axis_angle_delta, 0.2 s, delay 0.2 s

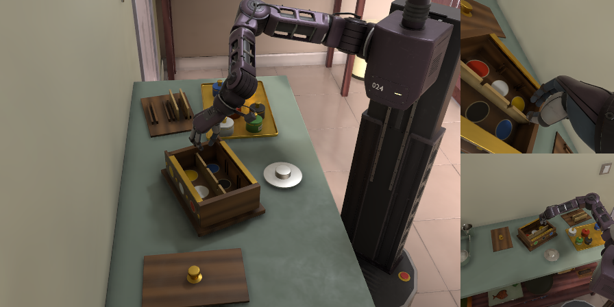R 573 -304 132, -7 -16 -98, 90 -44 1, 17, tips 13 24 105, 20 54 106, 5 54 105, -8 33 55, -18 32 50. Base. Camera 1314 406 914, -60 -50 -62, -65 76 1

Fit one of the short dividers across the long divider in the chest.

position: -5.4 -9.2 -0.1; rotation: 0.02 0.05 -1.00 2.2; gripper: 1.7; thumb: 0.0 0.0 0.0; index: 0.0 0.1 0.0; ring: 0.0 -0.1 -0.1; little: 0.0 0.0 0.0
base: 0.0 0.0 0.0
